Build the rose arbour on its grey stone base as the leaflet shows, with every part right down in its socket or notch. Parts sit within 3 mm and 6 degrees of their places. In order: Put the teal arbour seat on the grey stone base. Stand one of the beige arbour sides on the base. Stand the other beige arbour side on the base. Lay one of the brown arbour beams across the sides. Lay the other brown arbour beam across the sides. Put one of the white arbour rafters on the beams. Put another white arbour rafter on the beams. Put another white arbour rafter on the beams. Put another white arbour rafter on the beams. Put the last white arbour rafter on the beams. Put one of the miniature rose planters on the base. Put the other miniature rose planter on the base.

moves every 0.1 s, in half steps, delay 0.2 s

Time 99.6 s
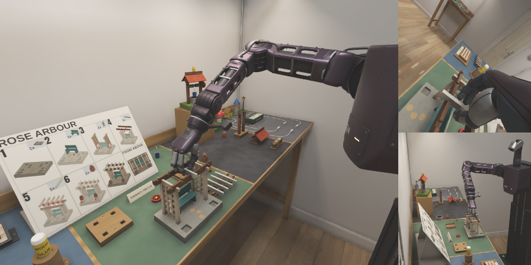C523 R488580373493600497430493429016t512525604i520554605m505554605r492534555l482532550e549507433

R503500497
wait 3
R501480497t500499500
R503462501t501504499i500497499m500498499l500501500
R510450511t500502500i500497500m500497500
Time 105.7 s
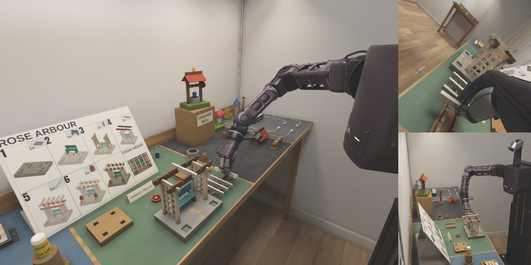C523 R523607411492599491436488425001t513532604i520545606m506547605r492535548l483533545e589529456

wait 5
R498478494
R495456491
R482428479502500499500
R471412466501502497500
R458402451503502497500
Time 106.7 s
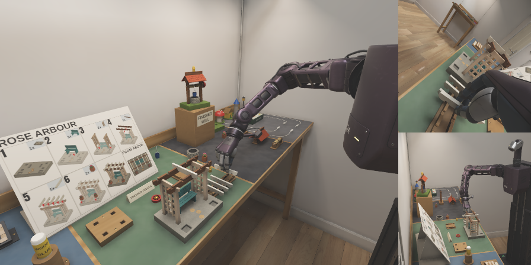C523 R521600410492599491435488425001t513532604i520545606m506547605r492535548l483533545e589525457

R451402443502504495500
R444406435505504496500e435434476
R440414430502504495500e425434467
R433426424504504494500
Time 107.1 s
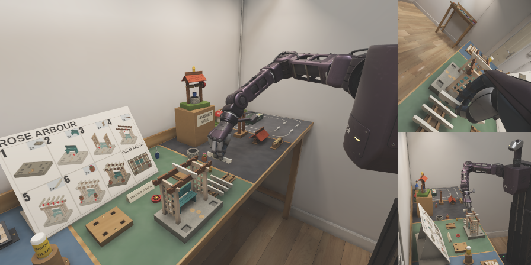C523 R512581400494600493434491426001t513532604i520545606m506547605r492535548l483533545e580514454

R428436419502504495500
R423454412505504496500
R420470411503504497500e407470427
R417484408503504497500
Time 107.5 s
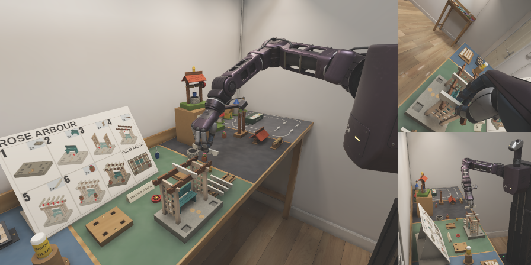C523 R499569386498600495432495427001t513532604i520545606m506547605r492535548l483533545e563504444

R421498413503504497500
R435518427503504497500
R454534446
R475540471
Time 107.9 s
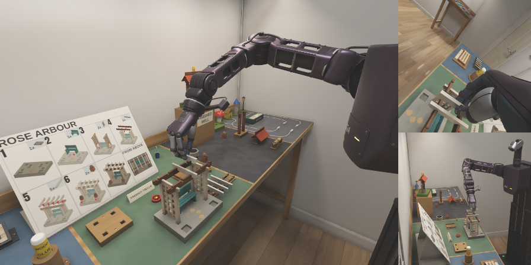C523 R484568370501600498430499429001t513532604i520545606m506547605r492535548l483533545e547503429

R491538486
R499524498
hold
R502502499
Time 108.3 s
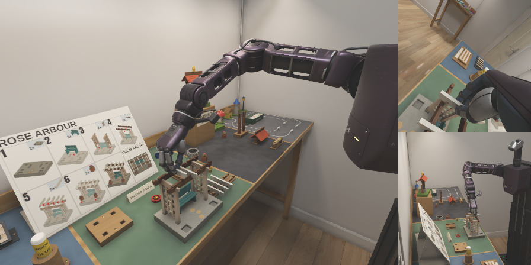C523 R481575366501600498429499429001t513532604i520545606m506547605r492535548l483533545e543507425

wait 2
R501500497
R501502497e498492494
R501506497e498492494
R501508496e495498493
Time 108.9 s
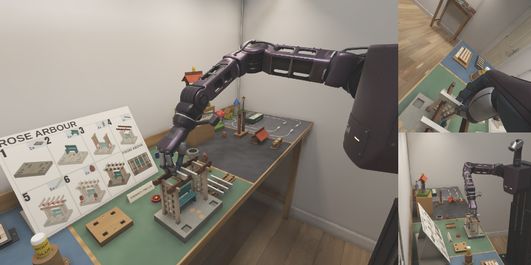C523 R481576366501600498429499429001t513532604i520545606m506547605r492535548l483533545e542507425

R501510496e500504500
R501510497e497508499
R501510497e497508499
R501510497e497508499
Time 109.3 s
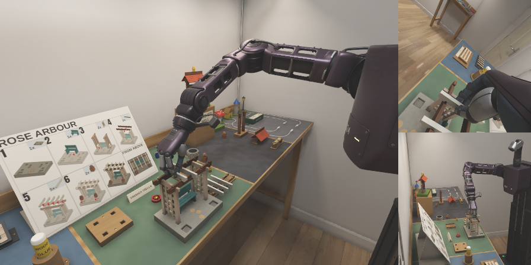C523 R481578366501600498429499429001t513532604i520545606m506547605r492535548l483533545e542507424

R503510497e497504497
R501510497e500504500
Re497504497
R501500497
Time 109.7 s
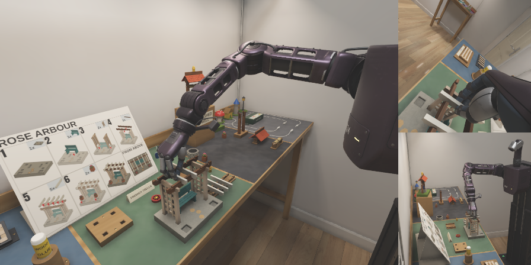C523 R481580366501600498429499429001t513532604i520545606m506547605r492535548l483533545e542508424

hold
hold
hold
hold
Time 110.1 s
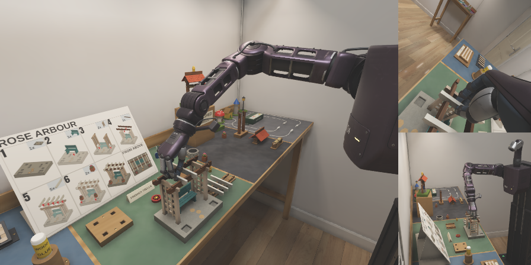C523 R481580366501600498429499429001t513532604i520545606m506547605r492535548l483533545e542508424

hold
Rt502516494
Rt501508498i499496499m500497499l500499500
Rt500499500i500501500m500501500l500500501
Rt500498500i500502500m500502500l500501500
R501500497t500496500i500504500m500504500l500501500
Rt500494500i500510500m500507500r500500501l500500501
Ri500508499l500499502
Ri499505499m499503500r500499505
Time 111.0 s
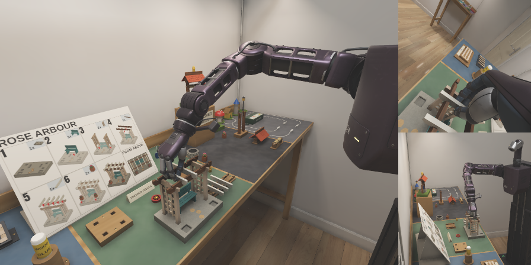C523 R481580366501600498429499429007t513529605i520548606m506549605r492535548l483533545e542508424

Rt500499500i499501500r499499504
Ri500499500l500500502
Ri500499500r500500502
Rr500500502
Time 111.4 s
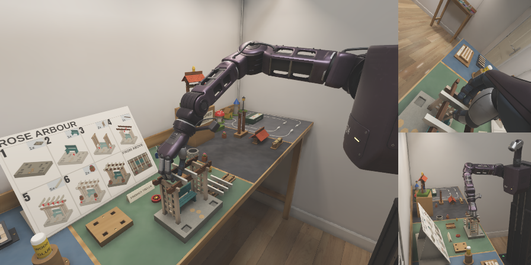C523 R481580366501600498429499429017t512525605i520554605m505554605r492534552l482532547e542508424

Rl500500501
Rr500500502
hold
Rl500501501
R501494497t500502499
R503476497t501507498i500498499m500498499
R506458500t500501500i500499500m500499500
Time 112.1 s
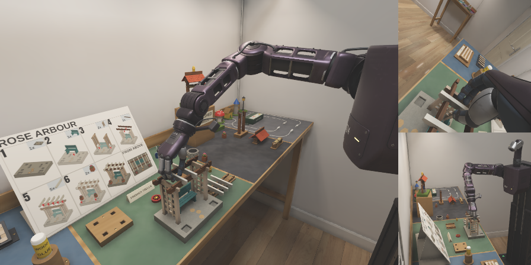C523 R481579366501600498429499429016t513525605i520554605m505554605r492534555l482533550e542508424

R516450516t500505499i500498500m500498500r500500499
R532454538501500502500t501509497i499496499m500496499r500500497l501500498
R552470565499498503500t501515495i499493498m500494498e560476564
R567484583498496505500t500499500i500499500m500499500r500500501l501500500
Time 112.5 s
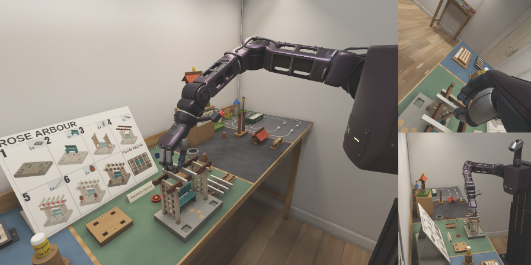C523 R483571369500600498429499429008t513531603i520551605m505551604r492534554l482533550e546504428

R576502592498496505500t500501500i500499500m500499500r500500501l500501500
R579514593497496503500t499489504i501503502m500503502r500500502l500500502
R580532589495496504500r500500501
R574550580495494504500e594548563
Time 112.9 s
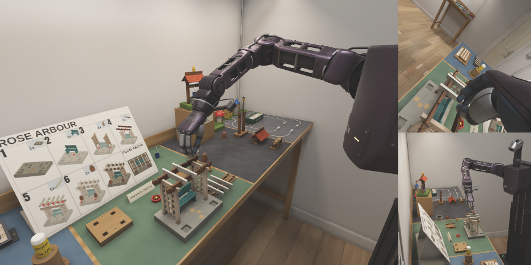C523 R497571386497600496431495428002t513534602i519549605m505549604r492534554l482533549e562504443

R570570567498494505500
R564586556498496505500
R559598543497496503500
R551600531
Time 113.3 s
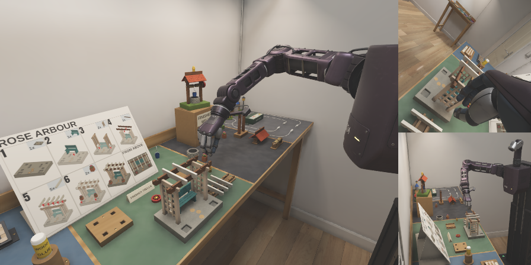C523 R510583400493600493434490426011t513528605i520551606m505551605r492534555l482533550e578514453

R538596519499498503500
R525584510e508548499
R512566504e499538496
R504544501e494524496
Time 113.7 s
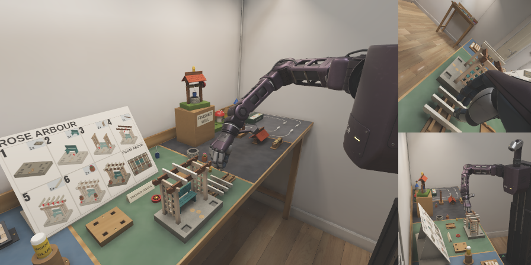C523 R518601405492599491435488425011t513527605i520551606m505551605r492534555l482533550e584526455

R501524497e497516497
R499508498500500500500e497504499
hold
hold
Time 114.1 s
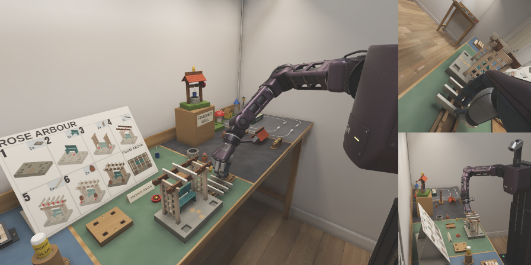C523 R518607406492599491435488425011t513527605i520551606m505551605r492534555l482533550e583529454

R501500497
R501508496
R501518496
R499522496
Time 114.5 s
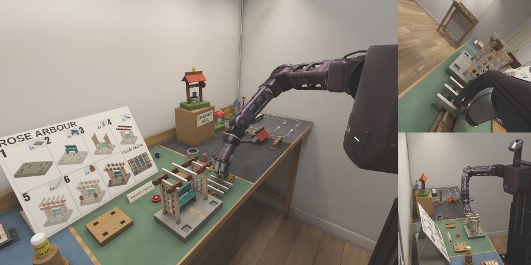C523 R518608406492599491435488425011t513527605i520551606m505551605r492534555l482533550e583529454

R499522498
hold
R501506497
hold
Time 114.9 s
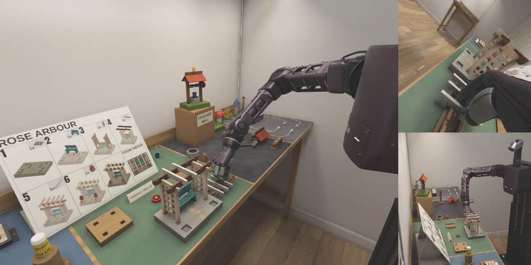C523 R518612406492599491435488425011t513527605i520551606m505551605r492534555l482533550e582532454

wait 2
Rt500506500i500493500m500495500
hold
Rt500506500i500493499m500495500
Rt500502500m500495500
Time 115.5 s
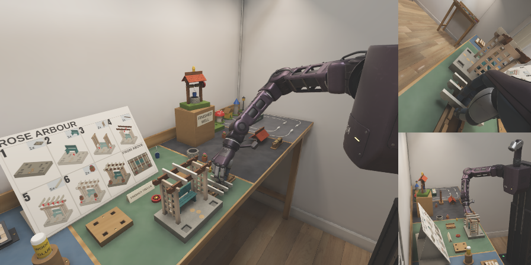C523 R518612405492599491435488425005t513531605i521547606m505548605r492534555l482533550e582532454

Rt501507497i499495498m500497498l500500499
Rt502514494i498493497m499495497r500500498l500500498
Rt502520492i497491497m499494496
Rr500500497l501500498
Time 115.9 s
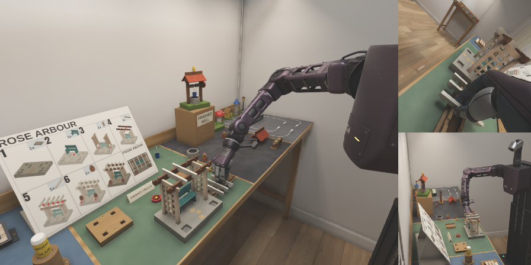C523 R518612405492599491435488425002t513531605i521545606m505546605r492534555l482533549e582532454

R501494497t502517493i497490496l501500498
R501486497m500493496r500500498
R501476497t502516494r500500498l500500498
R501470497
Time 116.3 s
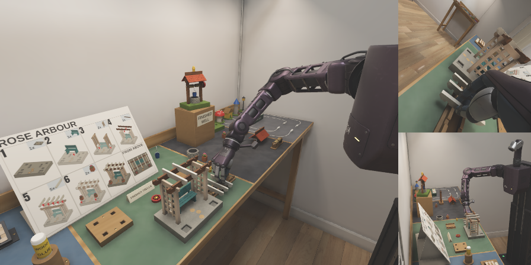C523 R518611406492599491435488425001t512532604i520545606m505547605r492534552l483533547e582531454

R499472498r500500498l500500498
R499484498
Rr500500498l500501498
hold
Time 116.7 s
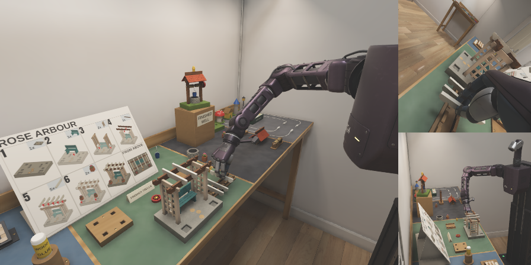C523 R518606406492599491435488425001t512532604i520545606m506546605r492533550l482533545e583529455

hold
Rr500501499l501499501
hold
hold
Rl501499501
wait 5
R501482496
R498462494
R491434486
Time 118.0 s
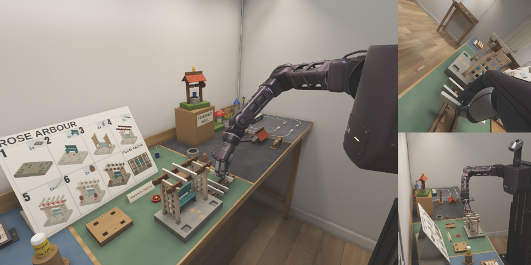C523 R518606406492599491435488425001t512532604i520545606m506546605r492534548l483532545e583528455

R482418479501502497500e487444500
R472406469e477436493
R466402463503504497500
R459404455503506497500
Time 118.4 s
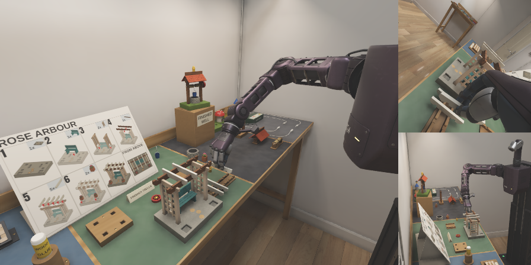C523 R515592403493599492434489425001t512532604i520545606m506546605r492534548l483532545e581519455

R455408450502506495500
R448422442502506495500
R439434434502506495500e429444455
R436456431503506497500e425456450
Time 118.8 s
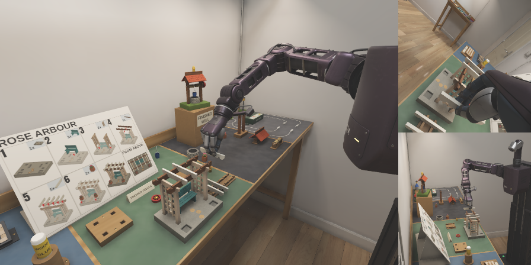C523 R507574394495600494432492428001t512532604i520545606m506546605r492534548l483532545e573508450

R439476434503506497500e427472447
R455506450e443494458
R471526466
R488536483
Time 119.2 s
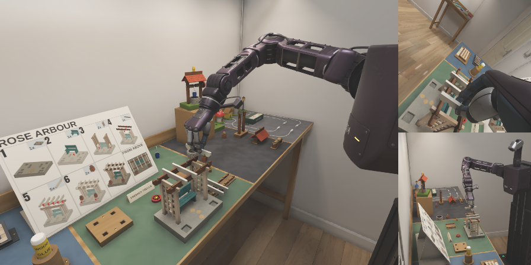C523 R495569382498600496429495430001t512532604i520545606m506546605r492534548l483532545e559501441

R497532492
R499520498
hold
hold
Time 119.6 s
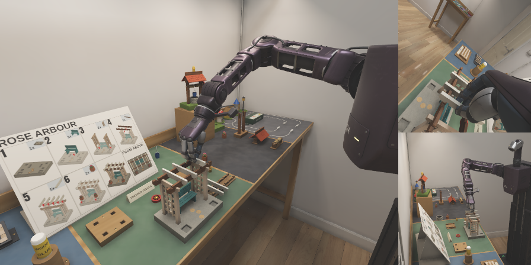C523 R494575380498600495429495430001t512532604i520545606m506546605r492534548l483532545e556504439

hold
hold
R501502497500502500500
R501504497
R501506497
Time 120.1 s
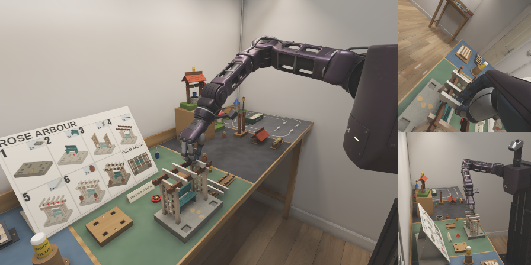C523 R494576380497600495429495430001t512532604i520545606m506546605r492534548l483532545e556504439

R501508497
R501510497
R501510497
R501510497
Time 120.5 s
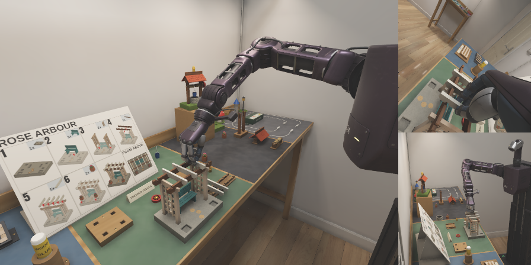C523 R494577380497600495428495431001t512532604i520545606m506546605r492534548l483532545e555505438

R501510497
R501510497499500498500
R501510497
hold
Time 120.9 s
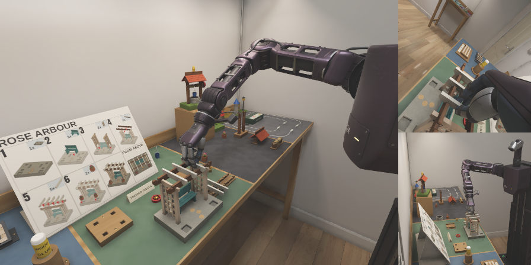C523 R494579380498600495428495431001t512532604i520545606m506546605r492534548l483532545e555506438

R501498497
hold
hold
hold
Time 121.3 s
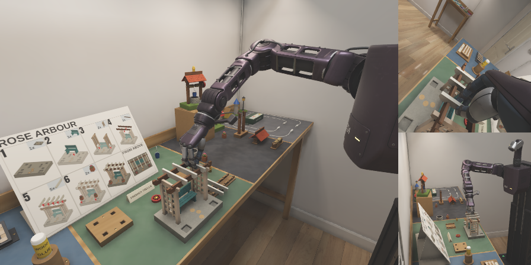C523 R494579380498600495428495431001t512532604i520545606m506546605r492534548l483532545e555507438

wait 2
Rt502512496i499493497m500495497l499500500
Rt500503499i500498499m500499499l499500500
Rt500499500i500501500m500501500l501500500
Rt500497500i500503500m500503500l501500500
R501500497t500495500i499506500m500505500
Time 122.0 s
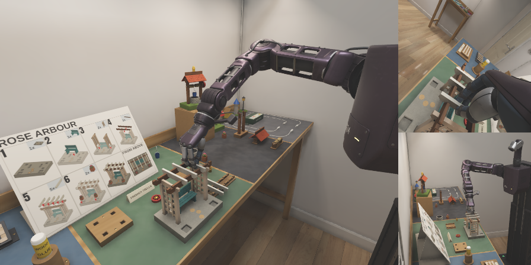C523 R494579380498600495428495431002t512531605i520545606m506547605r492534548l482532545e555507438

Rt501493499i500509499m500507500r500500503l500500501
Rt501495500i500507500m499504501r500499503l500501503
Rt501498500i500503500
Rr499500504l500500503
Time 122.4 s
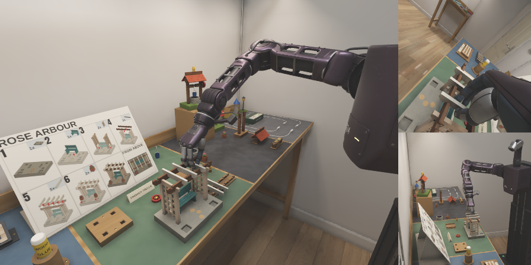C523 R494579380498600495428495431014t512526604i520552605m506553605r492534549l483532546e555507438

Rl500500502
hold
Rr500500502l500500501
hold
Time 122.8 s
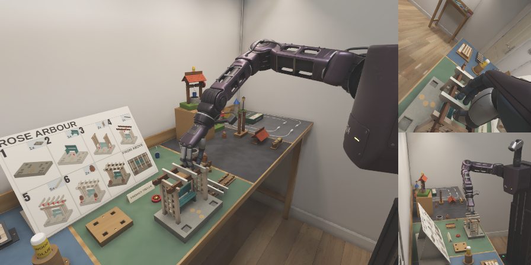C523 R494579380498600495428495431016t513525604i520554605m505554606r491534554l482533549e555507438

Rt500501500i500498500m500498500
R501488497t500504499m500497499
R501470497t501509498i499495499m500495498r500500499l500501499
R506456504t500504499i500498499m500498499r500500501l500501500
R515456514501498502500t501507498i500496499m500496499r500500499l500501499
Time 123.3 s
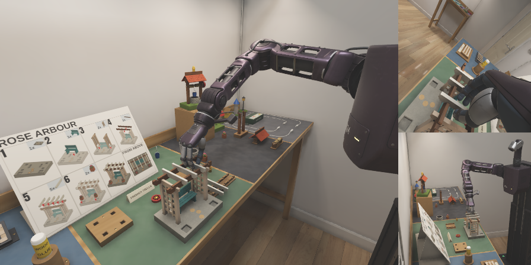C523 R493577380498600495428495431010t513528604i520551605m505551605r492534555l482532550e555506439

R529470534499498503500t499496501i501501500m500502501r500500501l500500501
R542490555499496503500i500502501
R552518571497494503500e573528553
R558540575498492505500t500498501
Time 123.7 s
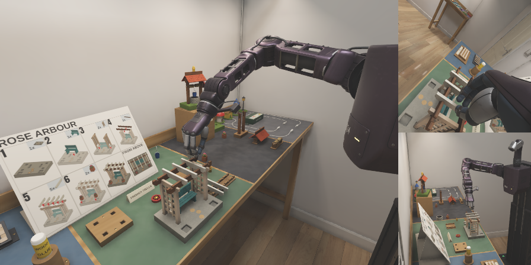C523 R498571386497600495429494430008t513530604i520550605m505550605r492534555l482533550e563505444

R555562566498492505500
R552582552498492505500
R542596530498494505500
R534604512498494505500
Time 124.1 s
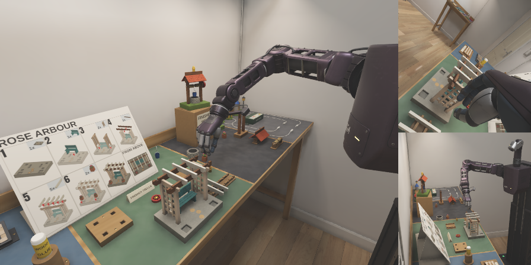C523 R508582400494600492433490426011t512528604i520551605m505551605r492534556l482533550e576514453

R522598497e497554497
R514586491e487546492
R507566491e487534492
R504550494e492528494
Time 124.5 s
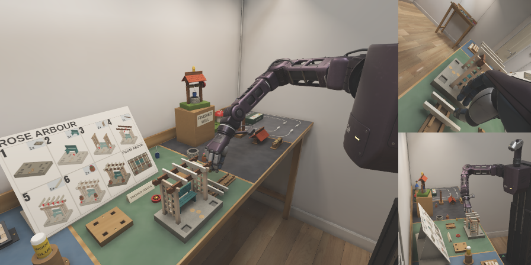C523 R513600401492599491435488425011t513528605i520551606m505551605r492534556l482533550e578525453

R501528497e494516496
hold
hold
hold
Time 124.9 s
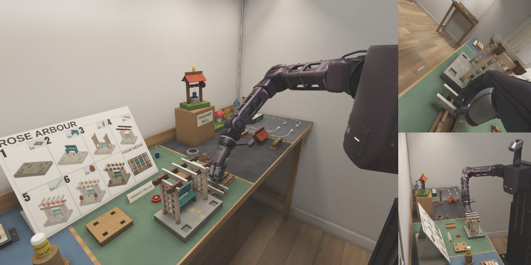C523 R513607401492599491435488425011t513528605i520551606m505551605r492534556l482533550e576529452

R501510497
R501520497500498500500
R501524497
R499520498
R501512496
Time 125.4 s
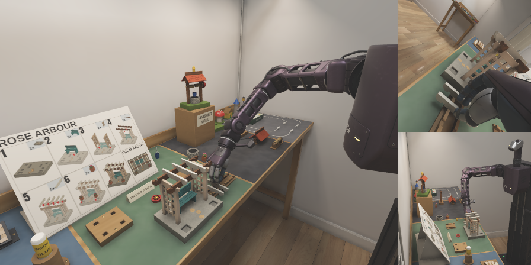C523 R513610400492599491436488424011t513528605i520551606m505551605r492534556l482533550e576532452

hold
hold
hold
Rt500505500i500495500m500495500
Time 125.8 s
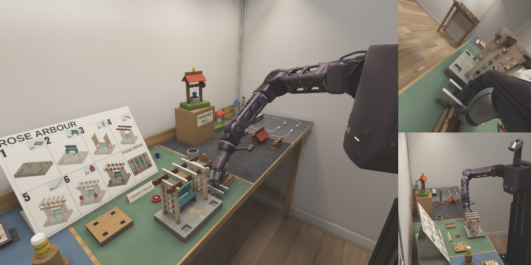C523 R513612400492599491436488424011t513528605i520551606m505551605r492534556l482533550e576533451

hold
Rt500505500i500494500m500495500
Rt500505500i500494500m500495500
Rt500504499i500498499m500498499
Rt501510496i499495497m500496497r500500498l501500499
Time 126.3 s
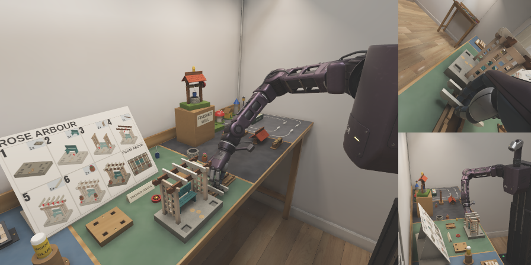C523 R513612400492599491436488424004t513531605i520547606m505547606r492534556l482533550e576533451

Rt502516493i498493496m500494496l501500498
Rt502518492i498492496m499493496r500500497
R501498497t502516494l501500498
R501490497r500500498l500500498
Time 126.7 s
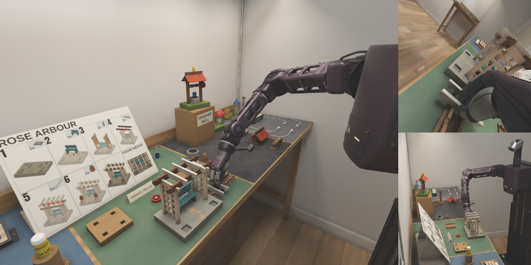C523 R513612400492599491436488424001t513533604i520546605m506547605r492534554l482533549e576533451

R501482497m500492496r500500498
R501472497r500500498l500500498
R501470497
R501478497r500500498l500500498
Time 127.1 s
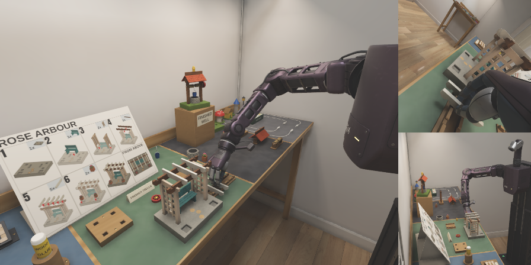C523 R513610400492599491436488424001t513533604i520546605m505547605r492534552l482533547e576531452

R501490497
hold
Rr500501498l500501498
hold
